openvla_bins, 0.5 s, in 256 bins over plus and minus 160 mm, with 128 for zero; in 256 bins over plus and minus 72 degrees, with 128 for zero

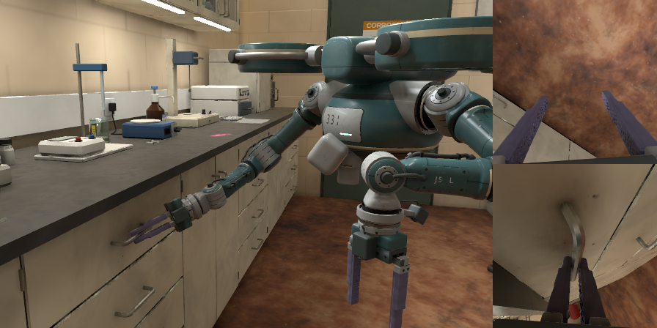R -276 182 1059, -83 41 -38, 42 91 6, 10. L 207 237 687, -1 98 20, 50 17 -85, 80. Camera 1152, 1 -98 -20

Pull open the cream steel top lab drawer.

185 134 113 129 129 127 0 128 128 128 128 128 128 255
